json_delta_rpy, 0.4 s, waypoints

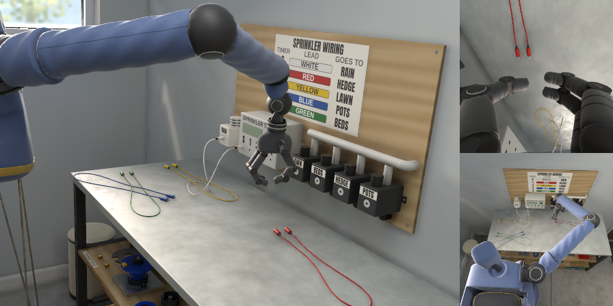R 823 -430 1049, 3 8 -100, -95 32 0, 24, tips 0 -24 159, 15 22 160, -15 22 160. Base. Camera -160 -1661 1583, 53 80 -27, 84 -54 6

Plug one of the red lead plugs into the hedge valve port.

{"arm": {"position": {"x": 14.4, "y": -51.7, "z": -88.0}, "rotation": {"roll": -0.2, "pitch": -0.1, "yaw": 2.7}, "thumb": {"thumb_x": 0.0, "thumb_y": 0.0, "thumb_z": -0.1}, "index": {"index_x": 0.0, "index_y": 0.1, "index_z": -0.1}, "middle": {"middle_x": 0.0, "middle_y": 0.1, "middle_z": -0.1}}, "base": {"forward": -0.2, "left": 0.0, "turn_left": 0.0}}
